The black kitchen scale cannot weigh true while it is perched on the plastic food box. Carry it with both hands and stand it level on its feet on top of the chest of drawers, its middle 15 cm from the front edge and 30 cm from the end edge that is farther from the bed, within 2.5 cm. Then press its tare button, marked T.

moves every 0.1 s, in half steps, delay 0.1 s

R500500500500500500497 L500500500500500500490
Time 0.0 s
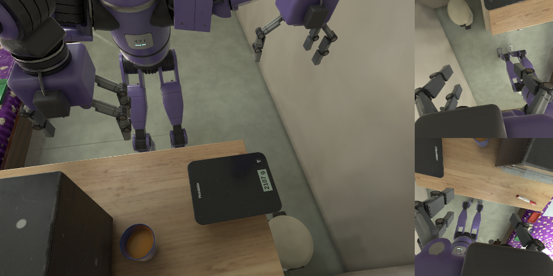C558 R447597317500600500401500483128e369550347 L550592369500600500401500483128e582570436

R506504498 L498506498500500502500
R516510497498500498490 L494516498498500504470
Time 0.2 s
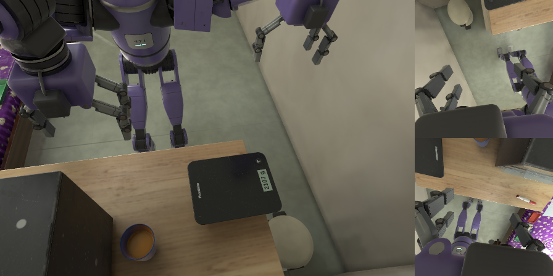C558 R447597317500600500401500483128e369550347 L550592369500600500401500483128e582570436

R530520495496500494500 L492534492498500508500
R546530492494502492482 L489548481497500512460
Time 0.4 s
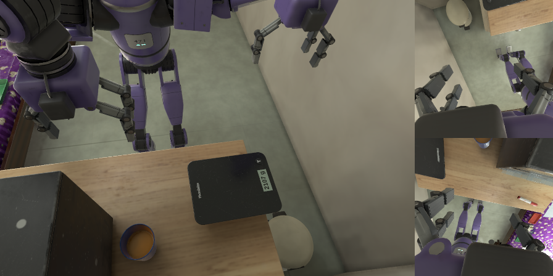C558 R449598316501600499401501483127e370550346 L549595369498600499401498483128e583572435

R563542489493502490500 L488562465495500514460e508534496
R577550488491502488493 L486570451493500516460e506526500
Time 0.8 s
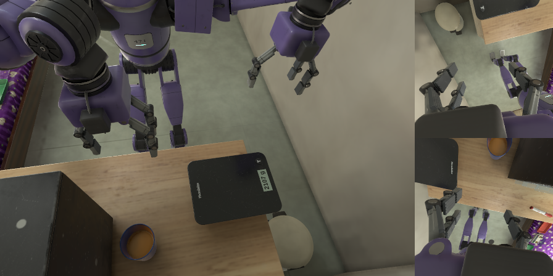C558 R463608314509599493402508485103e376553342 L546608360487599496402487484103e585580434

R551534490492500490500 L494536454495500512473e479428513
R550532492493502490495 L494534456496498510486e457378518
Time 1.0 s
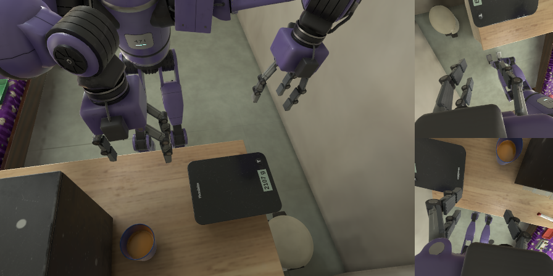C558 R469612313512599491402511484103e379555340 L545613355482598495403482484068e585578434

R550532492494502490500 L496532450496498508500e446378495
R553534491494500490500 L499530444494498508500e455420472
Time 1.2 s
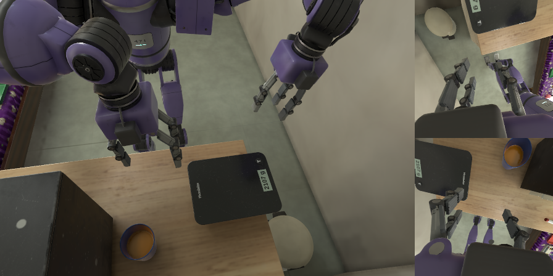C558 R475615312516598488402514485098e382556339 L545617351479598494404478483058e580564436

R557538489493500490500 L501536440496500508500
R567544487491502488500 L501538430494500510500
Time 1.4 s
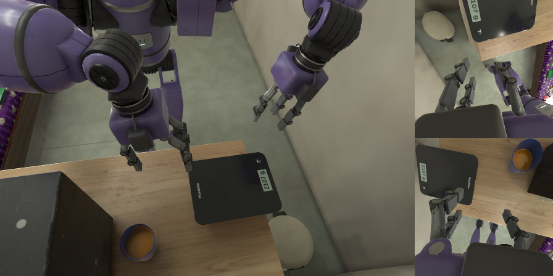C558 R481619311519597486403517484098e386558337 L544621345476597493405475483058e575554433

R577550488491502486497e545518486 L500540420494498510500
R573548490491500488500e547518488 L500538424496498510497e477496429
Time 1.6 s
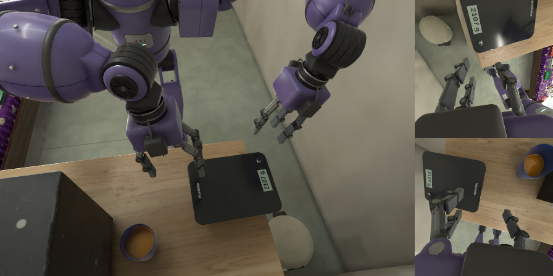C558 R489624310523596483403521485096e390560335 L545625337472596492406471484058e571551426

R561538489491500490500 L499532434496500508500e491518441
R544528492494500492500 L502522452496500506500e498522462
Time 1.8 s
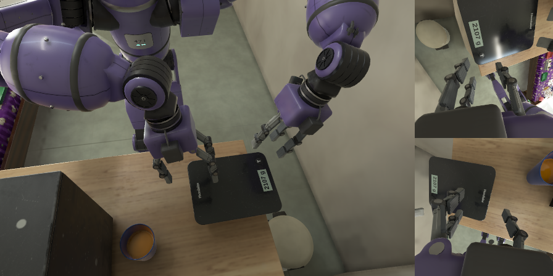C558 R496629309527594480404524484095e395562334 L544629329469595491407468484058e568549418

R528518497496500494500 L502512468e499516476
R514506499 L499502484496500502500e500506490
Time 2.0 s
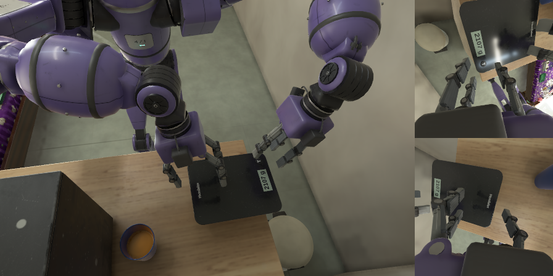C558 R501632308530593478405526484095e399565333 L545632324467594490407466484055e567552413

hold
L498500500
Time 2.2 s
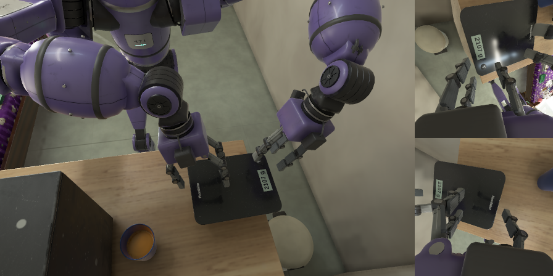C558 R502633308530593477405527484095e400565333 L545632323467594489407466484055e567553411

hold
hold
hold
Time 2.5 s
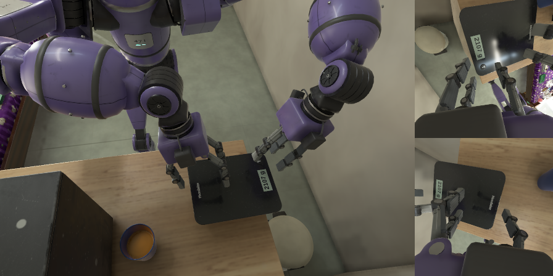C558 R502633308530593477405527484095e400565333 L545632323467594489407466484055e567553412

R500510500 L500510500
R502520500 L500522500e506512496
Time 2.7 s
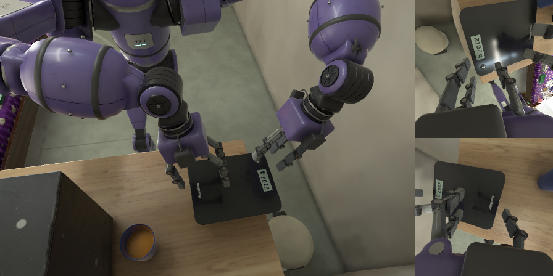C558 R502633308531592477405527484095e400565333 L545632323467594489407466485055e567553412

R506532500 L498532498e508518494
R508536500 L496536498e506516492
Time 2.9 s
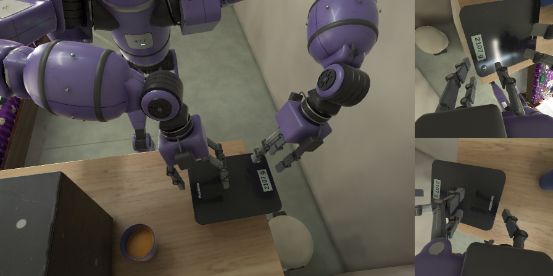C558 R502635308531592477405527484095e400566332 L544635323467594489407466484055e568554411

R512528503 L488526497
R518512503 L482512497
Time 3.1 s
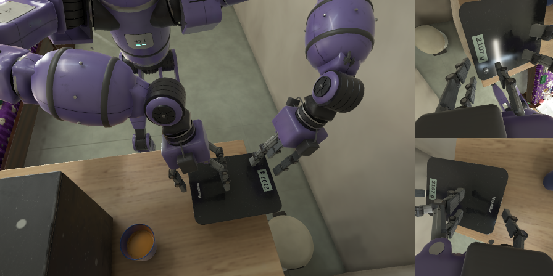C558 R503640308530593477405527484095e401568332 L544639323467594489407466484055e569556410

R518506505 L482504499
R514500503 L486500499e500504498
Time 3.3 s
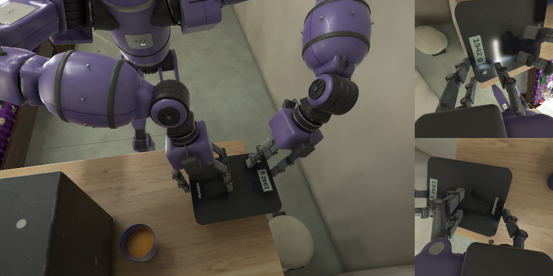C558 R505640308530593477405527484096e403569332 L542640323467594489407466484055e568556410

R512494503500500498500 L488494497e504508500
R510488504 L488486497e506508502
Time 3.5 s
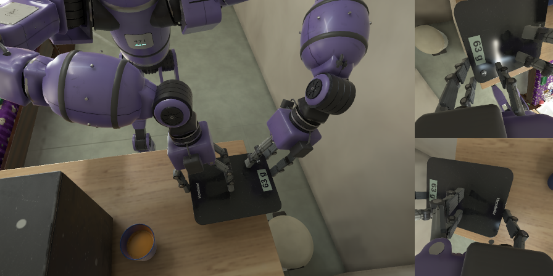C558 R505641308529593477405526484097e404569332 L541640323468594489407467484057e568556409

R510478504 L490478498
R510474506 L490476500
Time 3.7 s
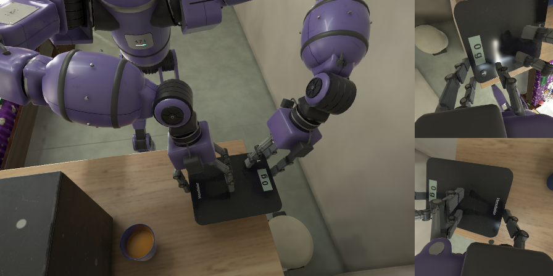C558 R505640308529593477405526484097e404569332 L541639323468594489407467483057e569557410

R510474504 L490476500
R510478504 L490480498
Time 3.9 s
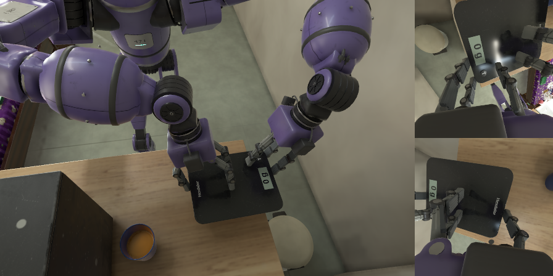C558 R505637308529593477405526484097e404568332 L541636323469594489407467483057e569556410

hold
L490492498
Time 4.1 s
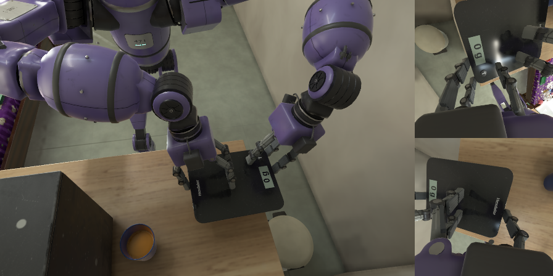C558 R505636308529593477405526484097e404567332 L541635323469594489407467483057e569556411

hold
hold
R502494508 L482496501
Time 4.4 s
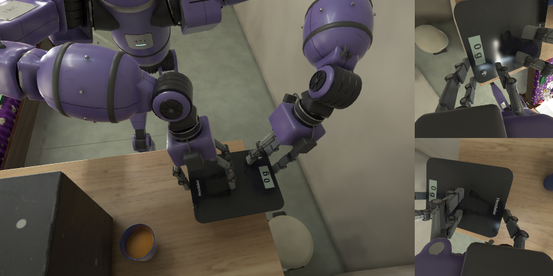C558 R505636308529593477405526484097e404567332 L541635323468594489407467483057e569556411

R491494512 L472496505
R479494515500498496500 L457494512498500502500
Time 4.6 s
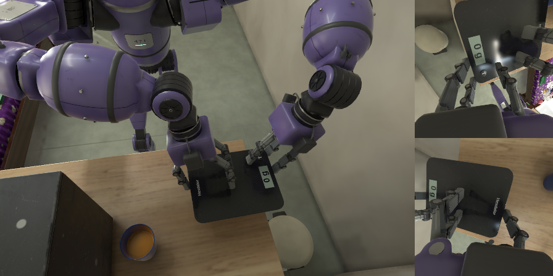C558 R505636308529593477405526484097e404567332 L541635323468594490407467483057e569556411

R467494518500496496500 L445494515
R451494522500494496500 L431494519498500504500
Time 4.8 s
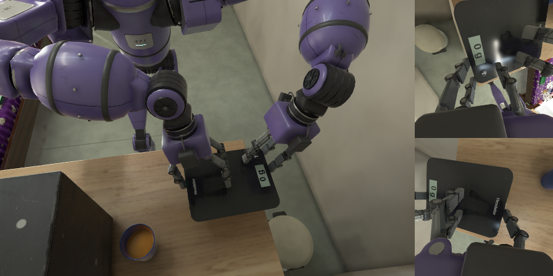C558 R502636309529593477405526484097e400566332 L538635324469594489407468482057e569555412

R439494521 L417496518498498504500
R429494517500494498500e425490514 L407496515498498504500
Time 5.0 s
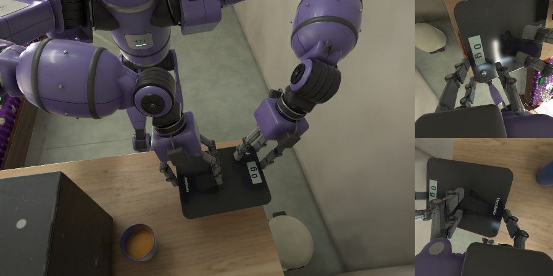C558 R496636311530593477405526482097e394566333 L532635326469594489407468482057e569554413

R425494512e423492518 L403494511498498504500
R424494506502494496500e415500522 L402494505498498504500
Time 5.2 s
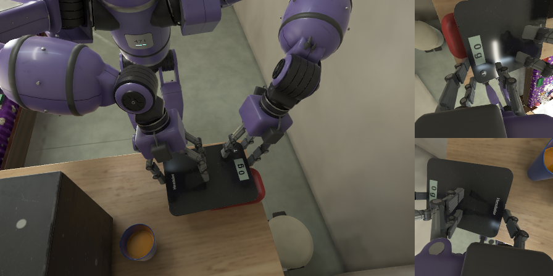C558 R487636312530593478405526481097e386565334 L523635328469594488408468480057e567552412

R422498500502494496500e417506524 L402496499500498504500e474486467
R422496492500494498500e421506528 L400494489498498504500e476496461
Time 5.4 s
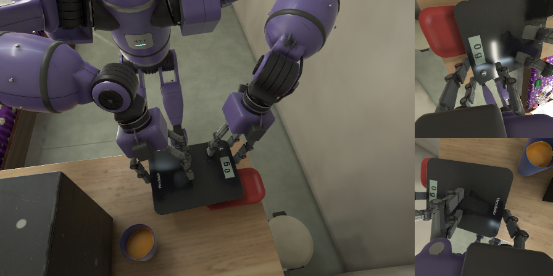C558 R478635312531593479406526479097e377565337 L514635329470594488408468478057e564550410

R424498488500494498500e426508530 L403496485498498504500e476506455
R427498486500494498500e428510533 L405498485498498504500e476510453
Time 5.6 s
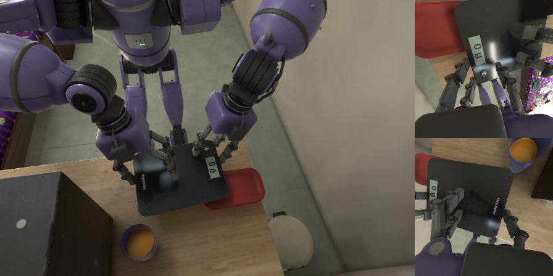C558 R469636311531593479406526478097e368566340 L504635328470595487408468477057e562549406

R433504487500494498500e436510531 L411504486498498506500e476510455
R454522492 L434520489e480512461
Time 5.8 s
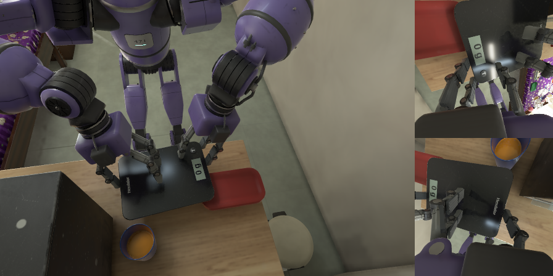C558 R460636309531593479407526476097e360567343 L495635327471595487409468475057e559550401

R480540499 L460538492e491520470
R500548502 L480548495498502504500e503530476
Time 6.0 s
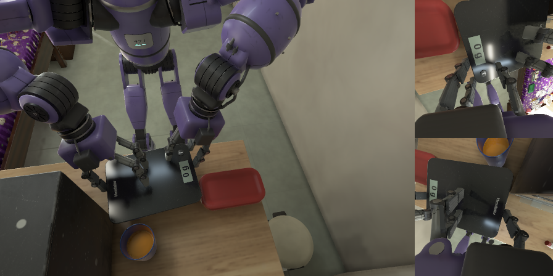C558 R453638308532593480407526475097e355568346 L488637326470595487409468474057e556550396

R510548504 L490548498
R510548506500498496500 L490546498
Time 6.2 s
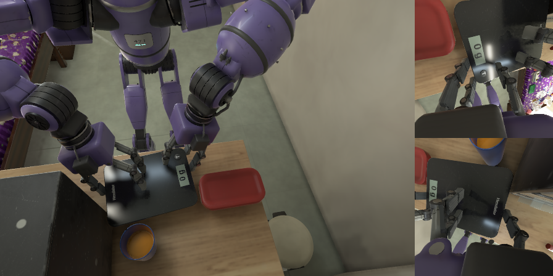C558 R452644307531593480407526475097e354570345 L486643326470595487409468473057e556553393

R508546506 L490544498e503526484
R510538504 L490538498e509532486
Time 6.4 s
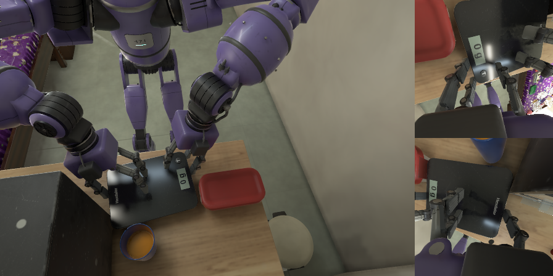C558 R452649307531593480407526475097e354573345 L486649326470595487409468473057e556555391

R512530505 L492530498e506522490
R512518505 L492520496e502514492
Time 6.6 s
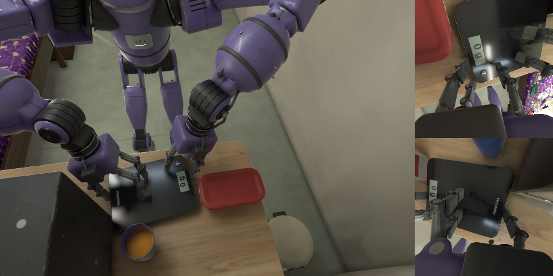C558 R452654307532593480407526475097e354575344 L486654326470595487409468473057e556559390

R510512506 L490512498e500508494
R508506506 L490504498
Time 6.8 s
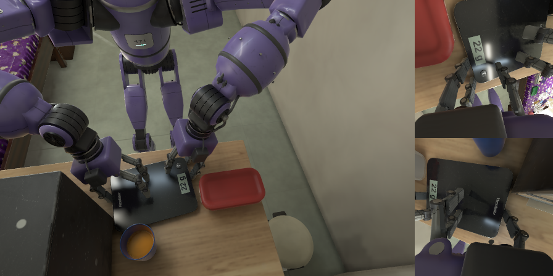C558 R452657307532593480407526475097e355576343 L487656326470595487409468473057e557560389

R508504504 L490502498498502504500
hold
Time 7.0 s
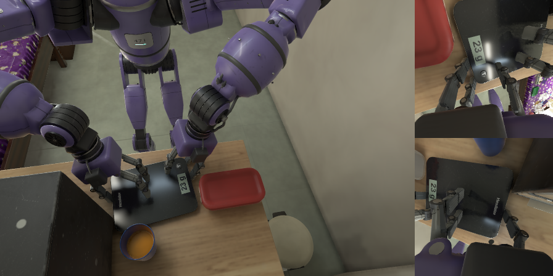C558 R452657308532593480407526474097e355576343 L486657326470594486409468474057e556560389

hold
R496496500 L502496500
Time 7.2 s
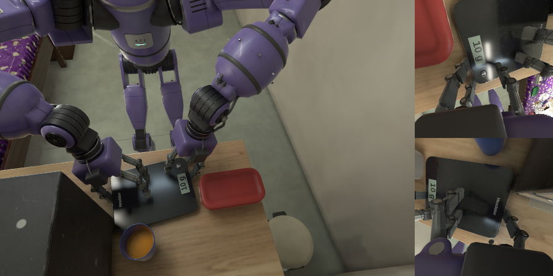C558 R452657308532593480407526474097e355576343 L486657326470594486409467474057e556560389

R486488497 L512490503
R486480497 L514480503
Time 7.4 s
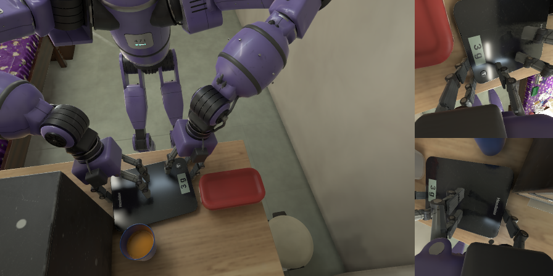C558 R452657308532593480407527474095e354577343 L487656326470594486409467474055e557560389

R492474502500500500504 L506474502
R488464507 L496470496496500500500
